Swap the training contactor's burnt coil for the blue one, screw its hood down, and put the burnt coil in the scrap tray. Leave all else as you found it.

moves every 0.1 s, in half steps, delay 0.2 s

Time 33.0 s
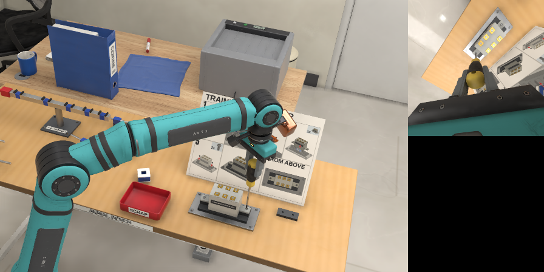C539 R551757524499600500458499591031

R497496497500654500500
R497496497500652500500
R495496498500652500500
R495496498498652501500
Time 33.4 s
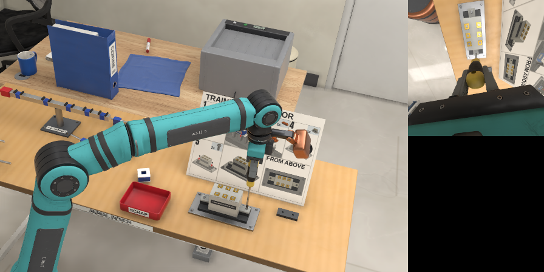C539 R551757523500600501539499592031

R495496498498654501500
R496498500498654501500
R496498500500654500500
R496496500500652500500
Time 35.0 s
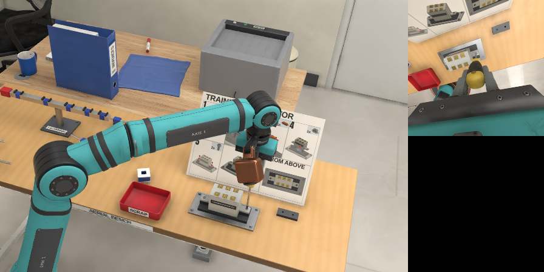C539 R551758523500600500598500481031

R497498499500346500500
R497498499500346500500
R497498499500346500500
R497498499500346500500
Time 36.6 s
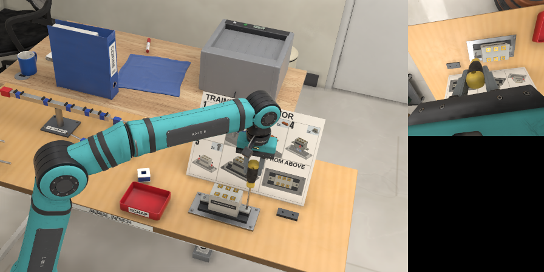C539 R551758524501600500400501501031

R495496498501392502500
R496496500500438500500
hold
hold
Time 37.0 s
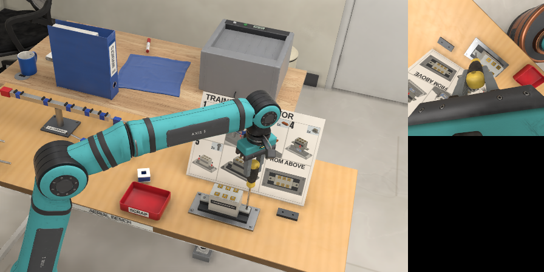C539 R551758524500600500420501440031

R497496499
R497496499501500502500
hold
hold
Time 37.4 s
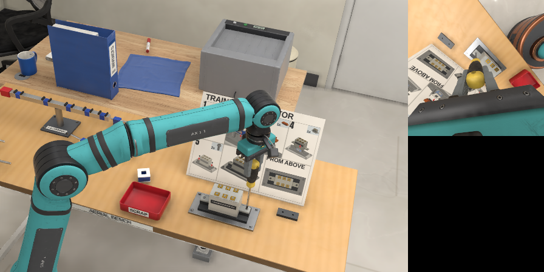C539 R551758524500600500422500437031

R496492500
R496488500500508500500
R497488499500546500500
R497490499501592502500
R499494498500628500500
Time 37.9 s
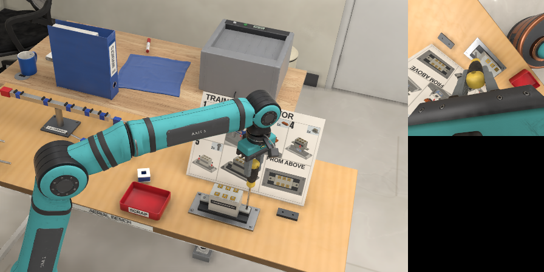C539 R551758524500600500421500439031

R499496498500644500500
R499496498499650498500
R499496498499652498500
R499496498501652497500
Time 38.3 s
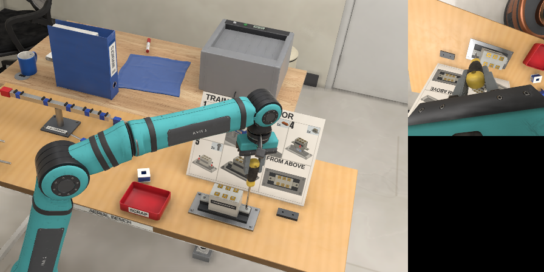C539 R551757524499600500400499500031

R499496496501652497500
R499496496499652498500
R497496497500652500500
R497496497500654500500
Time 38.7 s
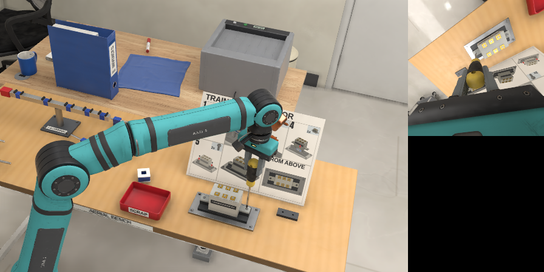C539 R551757524500600500432500573031

R497496497500654500500
R497496497500654500500
R497496497498652501500
R495498498498652501500
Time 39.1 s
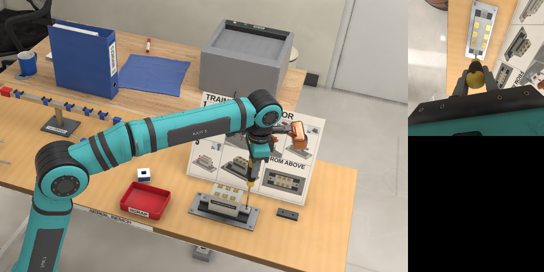C539 R551757524500600501509499600031

R495496498498652501500
R495496498500654500500
R496496500500654500500
R496496500500654500500
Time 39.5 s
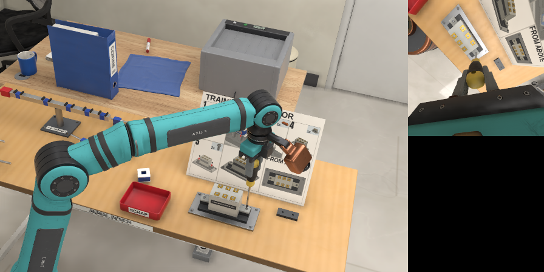C539 R551757523500600500579500561031

R496498500500652500500
R496496500501652502500
R496498500501650502500
R496500500501632502500
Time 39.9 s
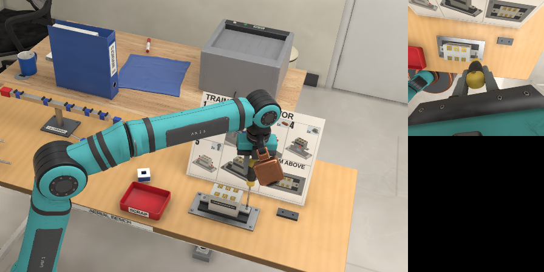C539 R551757523501600500598499482031

R496504501501602502500
R496504500500544500500
R497504499500484500500
R497500497500426500500
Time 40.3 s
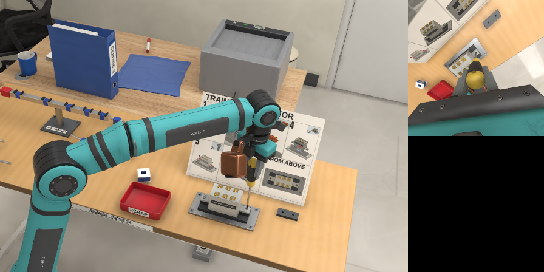C539 R551758524500600500565500424031

R497500499500384500500
R499500498500362500500
R499500498498350501500
R499498498500348500500
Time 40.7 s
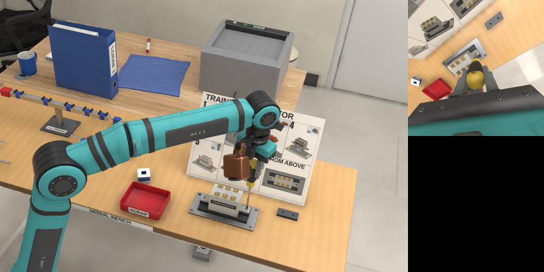C539 R551758523501600500588500452031

R497498499500346500500
R497498499500346500500
R498498501500346500500
R498498501500346500500
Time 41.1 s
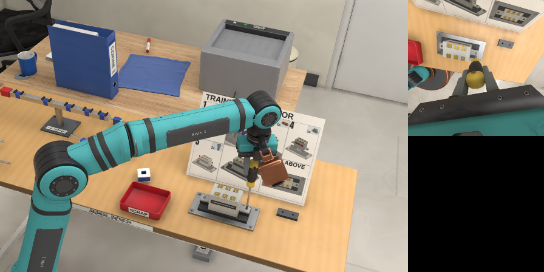C539 R551758523500600500595500532031

R498498501500346500500
R497498499500346500500
R496498500500346500500
R496498500501348502500
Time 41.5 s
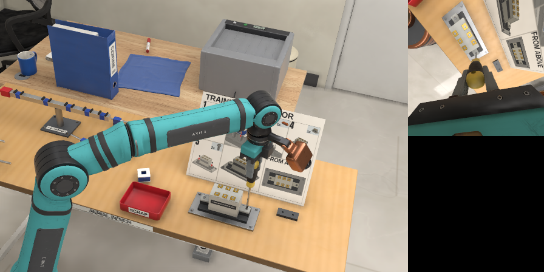C539 R551758524500600500540500592031

R496496500501348502500
R496496501501348502500
R496496500501346502500
R496496500500346500500
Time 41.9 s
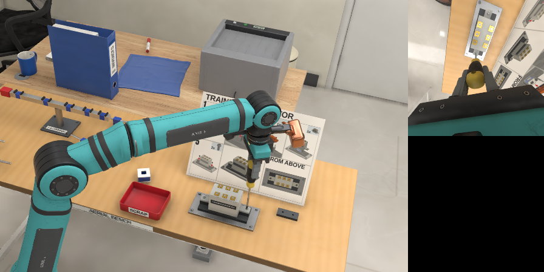C539 R551758524501600500459500591031

R496496500500346500500
R496496500498348501500
R496496500498348501500
R496496500498348501500
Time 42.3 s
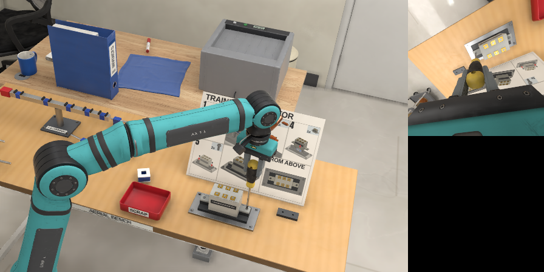C539 R551758524501600500405501531031

R496496500498354501500
R496496500499392503500
hold
R497496499501474502500
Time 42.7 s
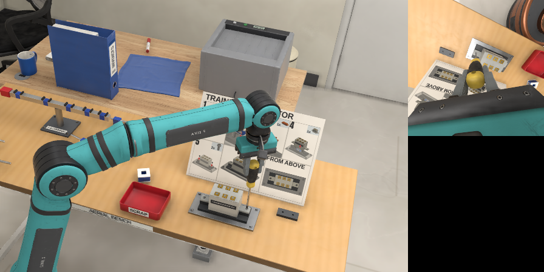C539 R551758524501600500412501452031

hold
hold
hold
R496492500
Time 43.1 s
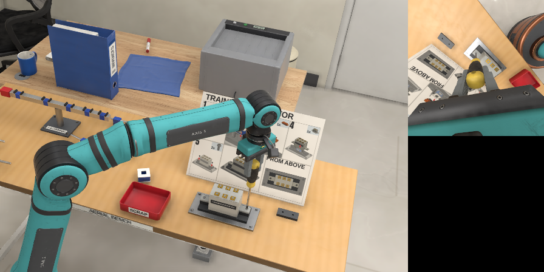C539 R551758524500600500422500437031

R496488500500508500500
R497488499500548500500
R497490499500592500500
R499494498500628500500
R499496498500644500500
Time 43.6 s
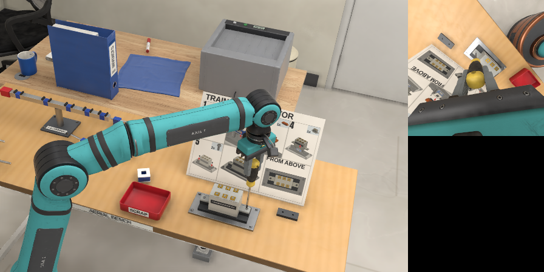C539 R551757524500600500415500447031

R499496498500650500500
R499496498500652500500
R499496498499652498500
R499496498499652498500
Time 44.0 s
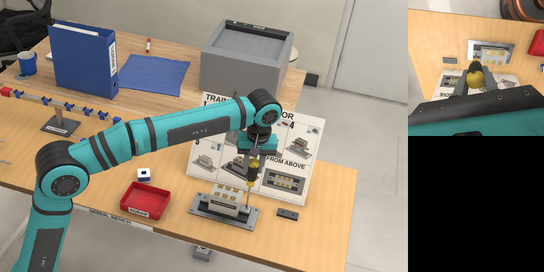C539 R551757524499600500402499520031

R499496496499652498500
R497496497499654498500
R497496497499654498500
R497496497499654498500
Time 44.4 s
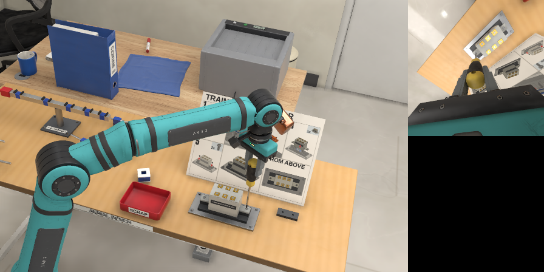C539 R551757524499600500449500586031

R497496497500652500500
R497498497500652500500
R495498498500652500500
R495496498498654501500
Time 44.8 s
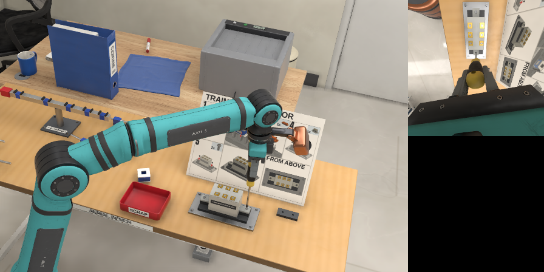C539 R551757524500600500529500596031

R495496498498654501500
R495496498500654500500
R496496500500652500500
R496496500500652500500
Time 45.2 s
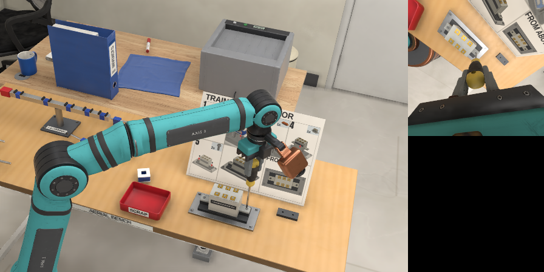C539 R551757523500600500590500543031

R496496500501652502500
R496498501501650502500
R496500501501632502500
R496504501501602502500
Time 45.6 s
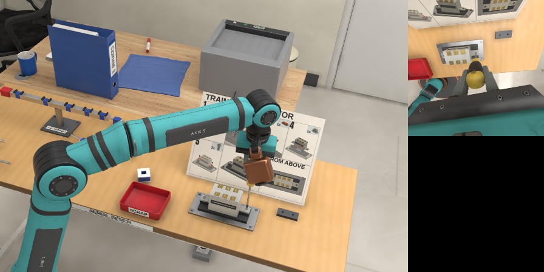C539 R551757523501600500593500462031

R496504500500544500500
R497504497500484500500
R497500497500426500500
R497500497500386500500
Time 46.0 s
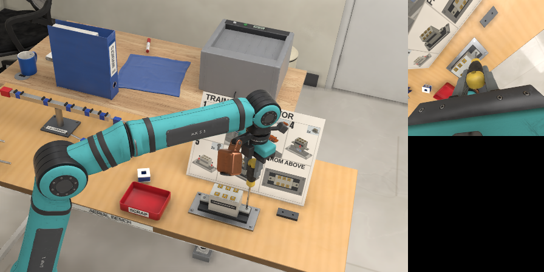C539 R551758524500600500564500423031

R499500498500362500500
R497500499500352500500
R497500499500348500500
R497498499500346500500
